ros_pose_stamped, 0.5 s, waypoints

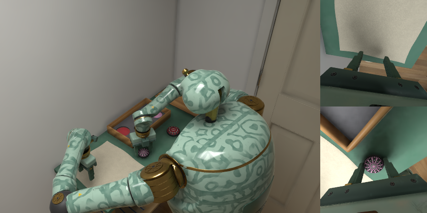R 441 -4 821, 0 0 -100, -39 -92 0, 55. L 491 276 857, 0 0 -100, -100 -9 0, 60. Base. Camera -347 676 1944, 55 -55 -63, -70 -72 1
right_pose: {position: {x: 0.4405, y: -0.0038, z: 0.8206}, orientation: {x: -0.980, y: 0.200, z: -0.001, w: 0.000}}
right_gripper: {position: 0.0550}
left_pose: {position: {x: 0.4906, y: 0.2763, z: 0.8573}, orientation: {x: -0.739, y: 0.673, z: -0.001, w: 0.000}}
left_gripper: {position: 0.0600}
base: {forward: 0.0000, left: 0.0000, turn_left: 0.000}

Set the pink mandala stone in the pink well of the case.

right_pose: {position: {x: 0.4695, y: -0.0462, z: 0.8869}, orientation: {x: -0.961, y: 0.277, z: -0.003, w: 0.002}}
right_gripper: {position: 0.0452}
left_pose: {position: {x: 0.4904, y: 0.2762, z: 0.8578}, orientation: {x: -0.739, y: 0.673, z: -0.002, w: 0.000}}
base: {forward: 0.0000, left: 0.0001, turn_left: 0.000}
